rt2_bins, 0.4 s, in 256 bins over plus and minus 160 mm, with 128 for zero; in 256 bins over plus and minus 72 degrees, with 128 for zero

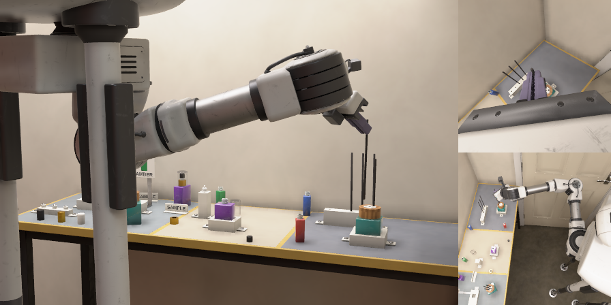R 861 -121 272, 77 -19 -61, -24 -97 -1, 3. Base. Camera -406 -859 422, 73 67 -14, 68 -74 0

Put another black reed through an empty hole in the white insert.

0 130 123 120 128 128 128 255 128 128 128
